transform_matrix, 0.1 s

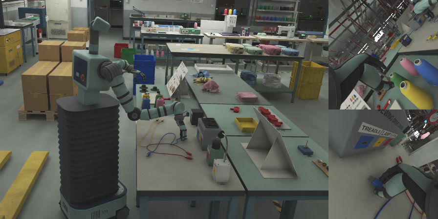R 388 -551 13, -1 0 -100, -31 -95 0, 25, tips 13 21 104, 17 58 105, 3 58 105. L 501 171 199, 29 -31 -91, -58 70 -42, 40, tips 13 -13 105, 18 -66 105, 3 -65 105. Base. Camera -857 -2042 914, 55 76 -34, 82 -57 5
right matrix: 0.951 -0.308 -0.012 0.388 -0.308 -0.951 0.002 -0.551 -0.012 0.002 -1.000 0.013; gripper: 0.025; thumb: 0.013 0.021 0.104; index: 0.017 0.058 0.105; middle: 0.003 0.058 0.105
left matrix: -0.763 -0.575 0.294 0.501 -0.645 0.700 -0.305 0.171 -0.030 -0.423 -0.906 0.199; gripper: 0.040; thumb: 0.013 -0.013 0.105; index: 0.018 -0.066 0.105; middle: 0.003 -0.065 0.105
base: 0.000 0.000 0.000

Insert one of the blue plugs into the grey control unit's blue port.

right matrix: 0.951 -0.308 -0.011 0.388 -0.308 -0.952 0.002 -0.550 -0.011 0.001 -1.000 0.014; thumb: 0.013 0.020 0.105; middle: 0.004 0.058 0.105
left matrix: -0.763 -0.575 0.294 0.501 -0.645 0.700 -0.306 0.171 -0.030 -0.424 -0.905 0.199; thumb: 0.013 -0.012 0.104; middle: 0.004 -0.065 0.105
